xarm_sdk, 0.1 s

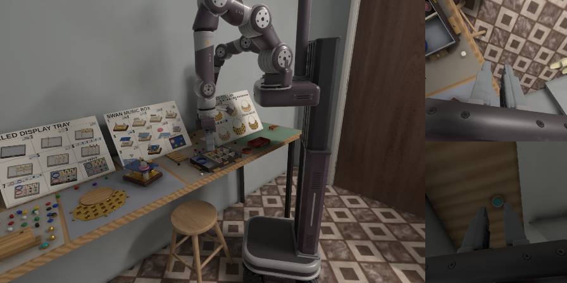R 465 -309 60, 0 0 -100, -78 63 0, 24. L 305 360 174, -1 -1 -100, -31 95 0, 17. Base. Camera 97 1113 497, 24 -90 -36, -97 -22 -7
right.set_servo_cartesian([464.8, -309.0, 60.1, -179.9, 0.2, -129.1])
right.set_gripper_position(217)
left.set_servo_cartesian([304.8, 359.7, 173.9, -179.8, -0.5, -162.2])
left.set_gripper_position(157)
base.move(0.0, 0.0, 0.0)

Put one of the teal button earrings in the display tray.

right.set_servo_cartesian([462.5, -307.3, 40.2, -179.5, 0.0, -128.1])
right.set_gripper_position(160)
left.set_servo_cartesian([304.5, 359.9, 173.8, -179.8, -0.5, -162.3])
base.move(-0.2, 0.0, 0.0)
